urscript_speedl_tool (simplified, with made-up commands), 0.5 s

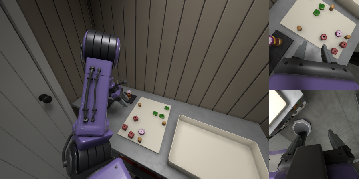R 497 264 -230, 0 100 0, 58 0 -82, 94. L -59 489 519, 54 84 -2, -5 1 -100, 52. Base. Head 55 36. Camera 620, 0 59 81, 100 0 0

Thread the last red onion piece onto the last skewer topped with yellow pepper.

right: speedl(in_tool([0.000, 0.000, 0.000, 0.00, 0.00, 0.00]), a=5)
right: rq_move(0)
left: speedl(in_tool([0.117, 0.178, 0.132, -0.30, 0.08, 0.44]), a=5)
left: rq_move(115)
set_base([0.000, 0.000, 0.000])
set_head([0.00, 0.00])
